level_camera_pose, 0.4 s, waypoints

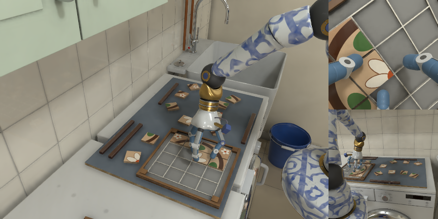R 129 597 651, -9 94 -32, -100 -9 2, 57, tips 0 -37 147, 31 18 146, -31 18 147. Base. Camera 651, 1 55 83, 100 -2 0
R532649413491594468400491502057t500500500i500500500m500500500 B500500500

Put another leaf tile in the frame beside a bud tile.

R535642421491595469400491501058t500501499m499500500
